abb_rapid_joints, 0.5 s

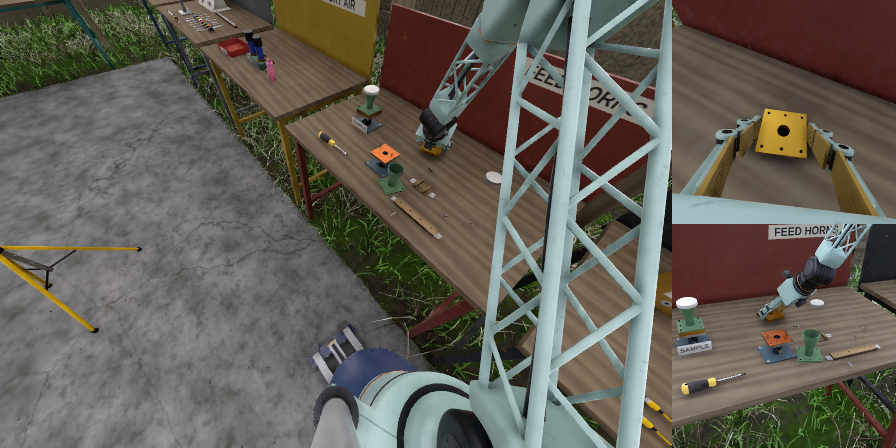R joints -19 52 100 51 -21 -31, 1021 234 49, 69 -6 -72, -9 -100 0, 89. Torso joints 143. Camera 43 242 710, 49 25 -84, 45 -89 0
MoveAbsJ [-18.5,51.9,100.1,51.1,-20.8,-31.5], vmax, fine, tool0;
g_MoveTo 89.3;
Set_torso [143.3];

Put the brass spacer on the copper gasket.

MoveAbsJ [-17.1,46.8,106.3,14.5,-17.1,-9.6], vmax, fine, tool0;
g_MoveTo 75.8;
